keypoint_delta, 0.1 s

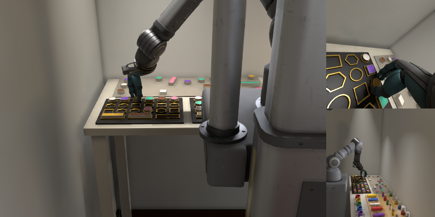R -93 404 973, 0 100 0, -44 0 90, 28, tips 12 20 105, 18 60 106, 3 60 105. Base. Camera 430, -1 42 91, 100 2 0

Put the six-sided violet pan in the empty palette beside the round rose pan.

R503486503502500496500500505t500500500i500500499m500501500 B500500500
